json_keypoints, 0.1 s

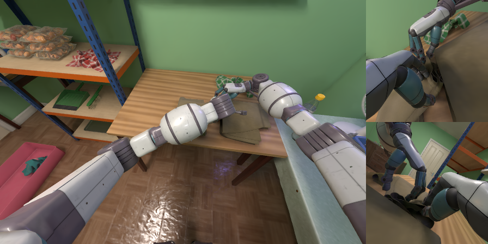R 819 -215 827, -3 59 -81, -3 81 59, 0, tips 22 46 154, 30 63 155, 5 58 152. L 720 -184 811, 11 -1 -99, -99 6 -11, 55, tips 21 -20 154, 30 -96 154, 6 -96 155. Base. Head 0 52. Camera 211 0 1386, 62 0 -78, 0 -100 0
{"right": {"points": [822.2, -286.0, 924.4, 819.4, -223.5, 821.5, 818.8, -207.4, 833.3], "thumb": [21.8, 45.8, 153.8], "index": [30.5, 62.9, 155.0], "middle": [5.4, 57.6, 152.1]}, "left": {"points": [706.0, -183.6, 930.3, 682.2, -182.2, 806.8, 756.8, -186.6, 815.3], "thumb": [21.3, -20.3, 153.5], "index": [29.9, -95.7, 154.5], "middle": [5.6, -96.1, 154.6]}, "base": [0.0, 0.0, 0.000], "head": [0.001, 0.902]}

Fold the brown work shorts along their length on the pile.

{"right": {"points": [822.1, -286.1, 924.5, 819.3, -223.6, 821.6, 818.7, -207.5, 833.4], "thumb": [25.6, 83.8, 136.4], "index": [27.8, 36.0, 142.3], "middle": [6.8, 50.1, 147.5]}, "left": {"points": [705.1, -185.6, 924.3, 681.2, -184.2, 800.8, 755.8, -188.6, 809.2], "thumb": [21.2, -20.5, 153.7], "index": [29.9, -96.0, 154.9], "middle": [5.6, -96.2, 155.1]}, "base": [-0.1, 0.2, 0.000]}
